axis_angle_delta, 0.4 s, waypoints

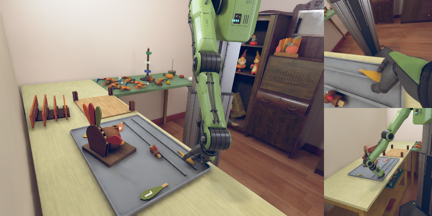R 382 -209 32, -35 -58 -73, -52 77 -37, 26, tips 15 17 124, 16 73 125, 6 44 73, -10 40 65. Base. Camera 998 -384 495, -92 7 -37, 5 100 6

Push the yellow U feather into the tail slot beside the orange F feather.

position: 0.3 -0.6 -0.2; rotation: 0.03 -0.88 0.48 1.0; gripper: 1.1; thumb: 0.1 1.2 -0.2; index: 0.1 -1.0 -0.2; middle: 0.0 0.0 -0.3; ring: 0.0 0.0 -0.2
base: 0.0 0.0 0.1
